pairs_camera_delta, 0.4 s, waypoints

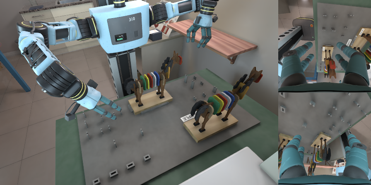R -140 52 551, 30 40 87, -83 -33 44, 112, tips 18 -67 131, 19 66 131, -19 66 131, -19 -67 131. L 299 -265 753, -11 79 60, 46 58 -67, 59, tips 19 38 131, 19 -38 131, -19 -38 131, -19 38 131. Base. Camera 1419, -7 -73 -68

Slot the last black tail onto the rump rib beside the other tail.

done
